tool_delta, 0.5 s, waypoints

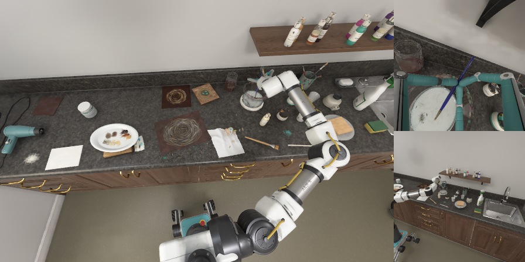R 394 720 765, 17 58 80, 98 0 -21, 3, tips 0 -11 166, 5 3 167, -5 3 167. Base. Camera 1776, 0 88 48, 100 1 0

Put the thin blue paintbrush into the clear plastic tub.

R471499538500494500497t500503499i496498497m504497497 B500500500
